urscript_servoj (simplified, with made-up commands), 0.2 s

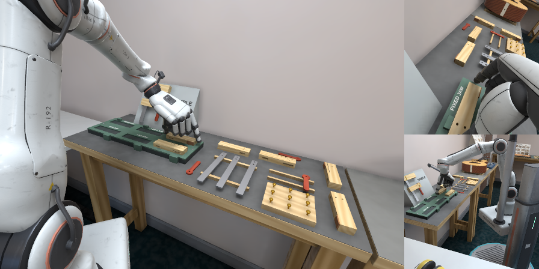R joints -67 15 102 -67 86 109, 417 432 52, 18 17 -97, 69 -73 1, 91, tips 22 -9 176, 21 145 177, 9 62 105, -14 57 94, -30 55 85. Torso joints 388. Base. Camera 216 -267 392, 35 84 -42, 93 -36 6
servoj([-1.1637, 0.2568, 1.7828, -1.1666, 1.5071, 1.9080])
rq_move(84)
set_thumb([0.022, -0.009, 0.176])
set_index([0.021, 0.145, 0.177])
set_middle([0.009, 0.062, 0.105])
set_ring([-0.014, 0.057, 0.094])
set_little([-0.030, 0.055, 0.085])
set_torso([0.388])
set_base([0.000, 0.000, 0.0000])

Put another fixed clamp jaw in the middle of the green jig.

servoj([-1.1645, 0.2410, 1.7521, -1.1769, 1.5541, 1.8588])
rq_move(78)
set_thumb([0.022, -0.013, 0.176])
set_index([0.021, 0.146, 0.178])
set_middle([0.009, 0.062, 0.104])
set_ring([-0.014, 0.057, 0.093])
